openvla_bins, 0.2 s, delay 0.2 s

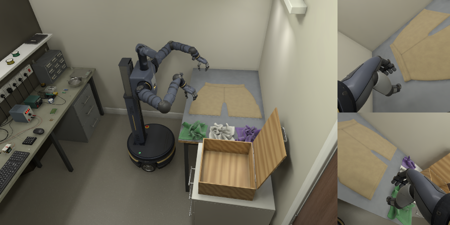R 184 -128 2099, 7 74 67, 98 8 -19, 42, tips 15 19 124, 21 75 125, 4 75 126, -13 76 122, -28 78 109. L 331 -415 2423, 6 74 67, -99 -5 15, 41, tips 15 -19 124, 21 -75 125, 4 -75 125, -13 -76 121, -28 -78 110. Base. Camera 1517, -7 -74 -67

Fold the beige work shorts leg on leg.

132 145 156 128 128 128 111 128 128 128 128 128 128 128 128 128 128 128 128 128 128 128 139 148 146 128 130 131 109 128 128 128 128 128 128 128 128 128 128 128 128 128 128 128 128 128 128
